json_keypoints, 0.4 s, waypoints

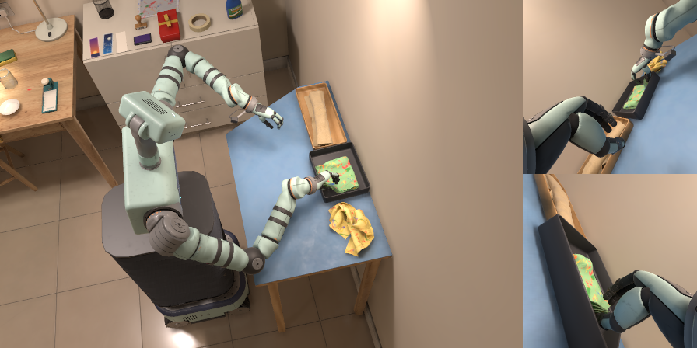R 645 -39 47, 47 -3 -88, 79 46 41, 23, tips 13 21 104, 18 57 105, 4 57 105. L 487 218 133, 33 -18 -93, -82 44 -38, 20, tips 13 -23 105, 18 -56 105, 3 -55 105. Base. Camera 353 -902 1616, 2 53 -85, 98 -19 -9
{"right": {"points": [589.0, -35.8, 152.6, 627.8, -48.7, 37.7, 662.2, -28.9, 55.3], "thumb": [12.7, 21.3, 104.3], "index": [17.7, 57.3, 105.2], "middle": [3.7, 57.4, 104.9]}, "left": {"points": [446.6, 239.5, 244.0, 470.5, 227.0, 125.4, 502.8, 209.8, 140.3], "thumb": [12.9, -23.4, 104.5], "index": [17.6, -55.6, 104.8], "middle": [3.1, -55.4, 105.2]}, "base": [0.0, 0.0, 0.000]}

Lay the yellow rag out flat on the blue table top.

{"right": {"points": [572.6, -47.6, 212.8, 605.3, -64.8, 96.6, 640.5, -44.4, 111.6], "thumb": [12.6, 20.7, 104.2], "index": [17.7, 57.5, 104.9], "middle": [3.8, 57.4, 104.8]}, "left": {"points": [446.4, 240.3, 243.7, 470.4, 227.8, 125.1, 502.6, 210.6, 140.0], "thumb": [12.9, -23.5, 104.5], "middle": [3.2, -55.2, 105.2]}, "base": [0.0, -1.3, 0.000]}
